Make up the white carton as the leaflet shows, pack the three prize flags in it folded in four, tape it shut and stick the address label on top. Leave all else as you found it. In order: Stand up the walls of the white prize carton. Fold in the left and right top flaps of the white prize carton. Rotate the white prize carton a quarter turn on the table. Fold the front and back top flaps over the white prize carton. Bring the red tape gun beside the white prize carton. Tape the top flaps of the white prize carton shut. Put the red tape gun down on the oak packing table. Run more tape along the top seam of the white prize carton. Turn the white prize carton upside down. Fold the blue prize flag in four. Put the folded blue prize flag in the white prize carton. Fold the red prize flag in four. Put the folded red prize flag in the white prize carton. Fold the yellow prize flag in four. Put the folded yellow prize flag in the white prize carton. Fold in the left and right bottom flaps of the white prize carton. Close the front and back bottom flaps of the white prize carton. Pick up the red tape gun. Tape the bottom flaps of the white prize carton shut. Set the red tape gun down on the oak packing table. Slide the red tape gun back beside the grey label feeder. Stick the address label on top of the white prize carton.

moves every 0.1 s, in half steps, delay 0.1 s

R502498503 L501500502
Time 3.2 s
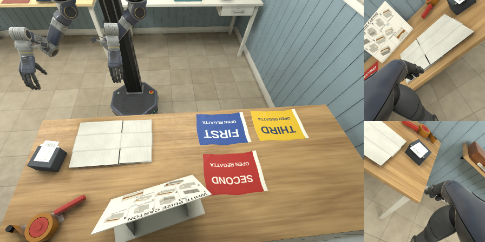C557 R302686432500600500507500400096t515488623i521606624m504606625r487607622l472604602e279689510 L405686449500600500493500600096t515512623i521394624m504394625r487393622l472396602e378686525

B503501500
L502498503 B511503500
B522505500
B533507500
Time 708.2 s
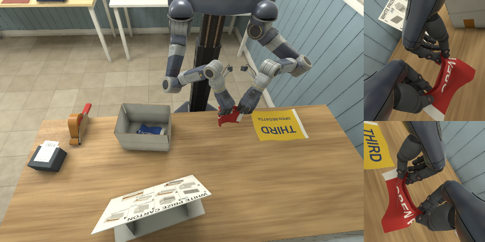C557 R558680385499600507569506428001t516538626i522554627m505554627r487547621l472549609e489680425 L580680386500600507559495581001t516465625i523448626m503450626r487453622l472451609e660653441

R498426491508500501500 L500430493510502500500e495446464
R498428491508500501500e507438450 L500428493510500500500
R497428492508500501500e490426450 L500428493508500501500
R497432492507502500500e483422455 L498434494508500501500
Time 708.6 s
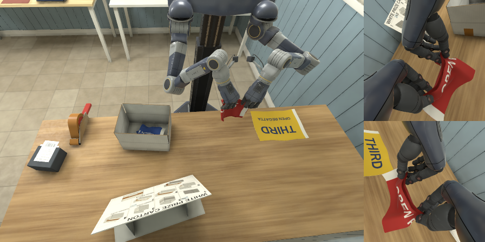C557 R558665383498599514570511429001t516538626i522554627m505554627r487547621l472549609e492668413 L580665384499599514559489580001t516465625i523448626m503450626r487453622l472451609e659642433

R496456495504502499500e488450474 L496460498
R496484501503500500500 L498486501
hold
R498498501
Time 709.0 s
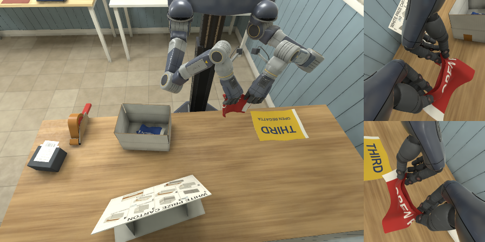C557 R558655382498598518569514429001t516538626i522554627m505554627r487547621l472549609e490658407 L580655383499598517559487580001t516465625i523448626m503450626r487453622l472451609e658636430

R498498501
B500497500
B501490499
B501480498
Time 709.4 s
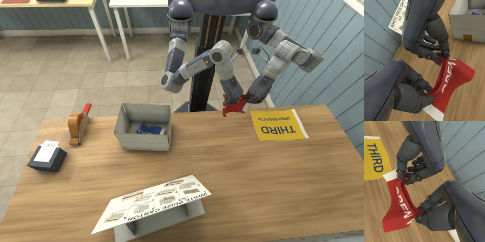C557 R558655382498598518569514429001t516538626i522554627m505554627r487547621l472549609e489658407 L580655383498598517559487580001t516465625i523448626m503450626r487453622l472451609e657636430

B501470497
B502462496
B503454495
B503448495
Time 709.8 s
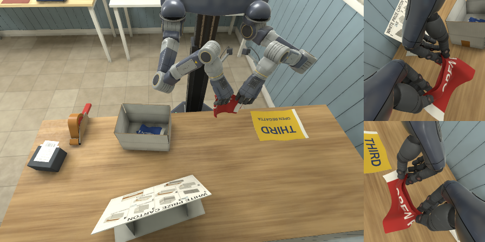C557 R544655380498598518569514429001t516538626i522554627m505554627r487547621l472549609e476658406 L567656382498598517559487579001t516465625i523448626m503450626r487453622l472451609e644636427

B503443494
B503439493
B503435493
B503433494
